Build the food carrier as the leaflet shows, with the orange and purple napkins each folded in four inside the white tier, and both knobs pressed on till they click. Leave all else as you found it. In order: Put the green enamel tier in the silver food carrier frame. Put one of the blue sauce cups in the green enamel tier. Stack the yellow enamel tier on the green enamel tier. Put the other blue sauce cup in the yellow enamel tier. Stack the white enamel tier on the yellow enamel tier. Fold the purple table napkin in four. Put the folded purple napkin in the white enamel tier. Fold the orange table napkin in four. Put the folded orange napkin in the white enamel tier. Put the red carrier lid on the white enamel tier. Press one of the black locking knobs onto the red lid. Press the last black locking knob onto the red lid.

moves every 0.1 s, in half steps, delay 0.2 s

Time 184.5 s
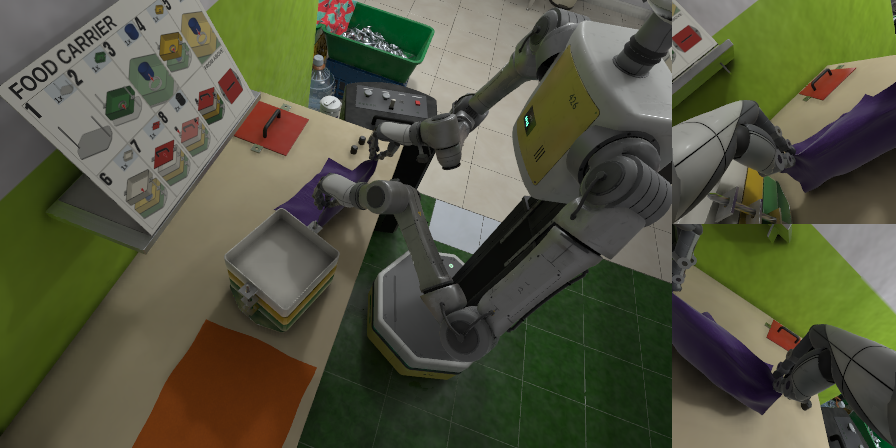C556 R559720452480597510413478543000t517541634i524553635m506551635r489551631e640710501 L524720405482597513578522442000t517459635i524447635m506447634r489448632e599695311

Rt501516494 L506506497t502479492
Rt501516494 Lt502479492
R502498501t501516494 Lt502479492
Rt501516494 Lt502479492
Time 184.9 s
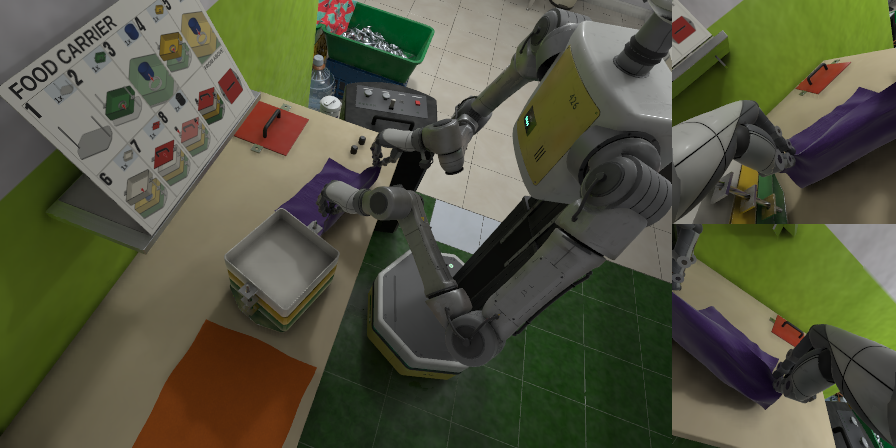C556 R561722451482598509412479544000t517541634i524553635m506551635r489551631e641710501 L526722404484598512579520442000t517459635i524447635m506447634r489448632e600695310

Rt501516494 Lt502479492
Rt501516494 Lt502479492
Rt501516494 Lt502479492
R503498502t501516494 Lt502479492
Rt501516494 Lt502479492
R502498501t501516494 Lt502479492
Rt501516494 Lt502479492
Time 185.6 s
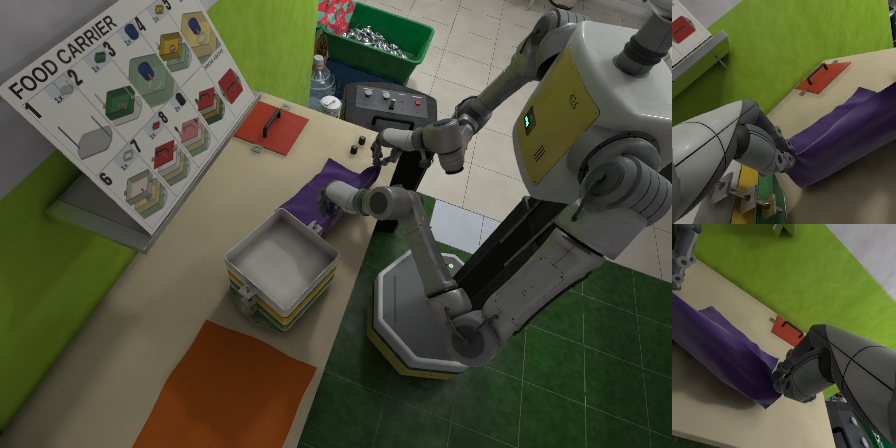C556 R561722451482598509412479544000t517541634i524553635m506551635r489551631e642710501 L526722404484598512579520442000t517459635i524447635m506447634r489448632e600695310

R496500502t501516494 L499498502t502479492
R481502510500498500500t501516494 L482502508t502479492
R465506517t501516494 L466506515502498501500t502479492
R458514522500498500500t501516494e475490520 L460514518t502479492
R458522522t501516494e478488522 L460520518499498502500t502479492
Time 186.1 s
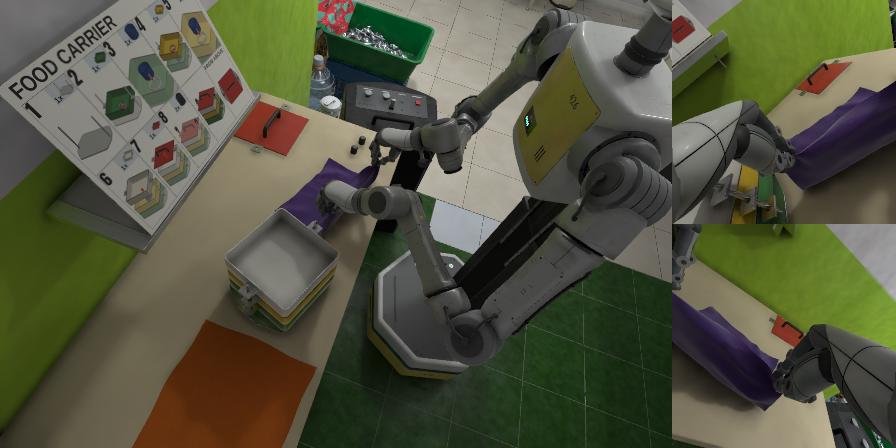C556 R558722453481598509412479543000t517541634i524553635m506551635r489551631e639710502 L523722405483598512579521442000t517459635i524447635m506447634r489448632e597695313

R461526519t501516494 L464526519t502479492
R467530518t501516494 L468530516t502479492
R469532517t501516494 L469532517t502479492
R469532517t501516494 L469532517t502479492
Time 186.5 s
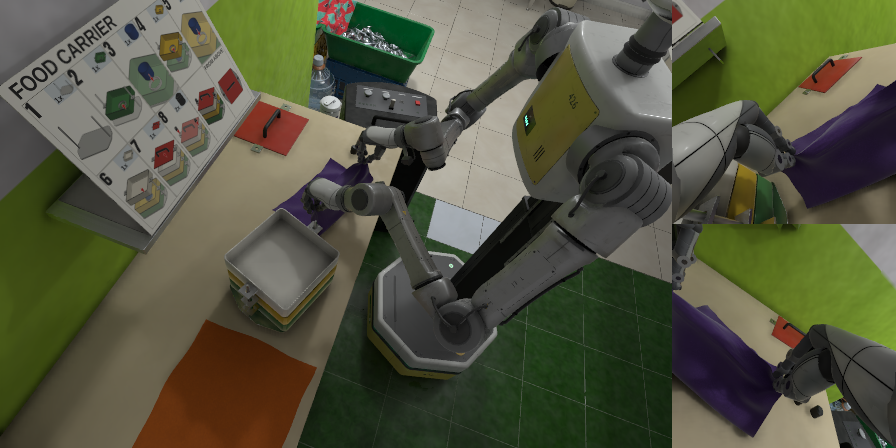C556 R548728457482598509412480542000t517541634i524553635m506551635r489551631e636708506 L514728409483598512580521443000t517459635i524447635m506447634r489448632e593696319

R468532519t501516494 L469530517t502479492
R469530517t501516494 L470530515t502479492
R472528516t501516494e486492513 L472528516t502479492
R474528517t501516494 L472528516t502479492
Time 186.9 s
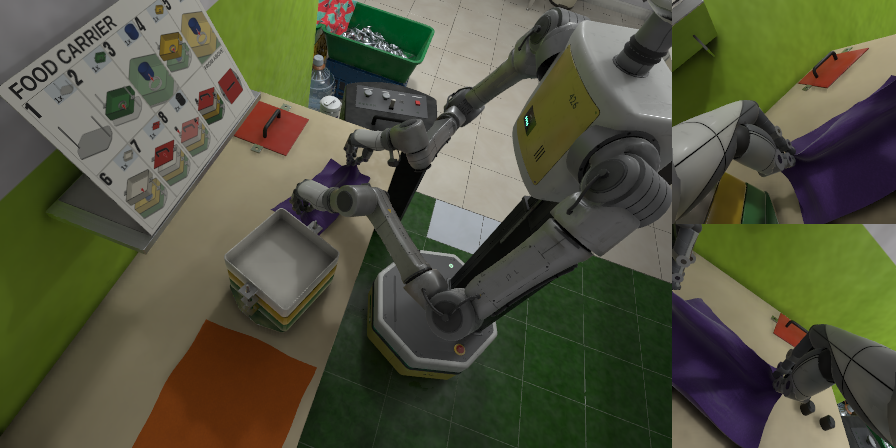C556 R541735461482598509412480542000t517541634i524553635m506551635r489551631e634707507 L506735413483598512579521443000t517459635i524447635m506447634r489448632e590696325

R474528517t501516494 L474526517t502479492
R474526517t501516494 L475524516t502479492
R476520514t501516494 L479522513t502479492
R483516509t501516494 L483516509t502479492
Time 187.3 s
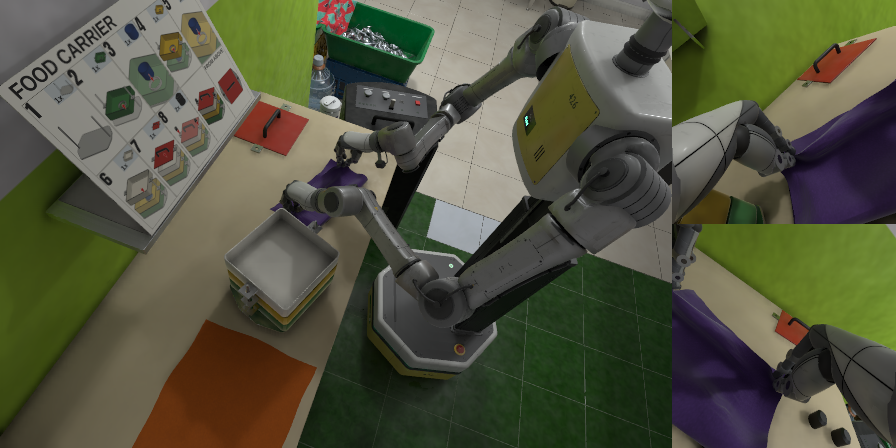C556 R534743465482598509412480542000t517541634i524553635m506551635r489551631e631706509 L499743417483598512579521443000t517459635i524447635m506447634r489448632e587696332

R494508503t501516494 L493506505t502479492
Rt501516494 Lt502479492
Rt501516494 Lt502479492
Rt501516494 Lt502479492
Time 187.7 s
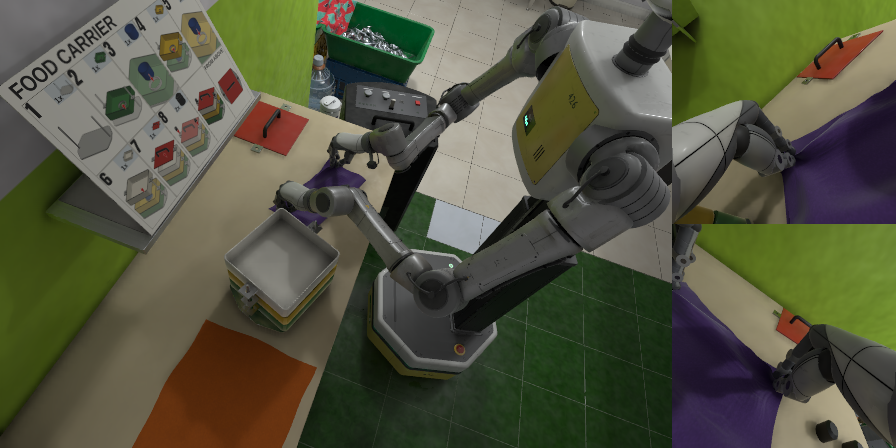C556 R531745467482598509412480542000t517541634i524553635m506551635r489551631e630705509 L497745419483598512579521443000t517459635i524447635m506447634r489448632e586696335

Rt501516494 Lt502479492
R499500502t501516494 L494500503499500497500t502479492
R498500503499500497500t501516494 L484500512498502496500t502479492
R496502502499502495500t501516494 L482500515498502496500t502479492
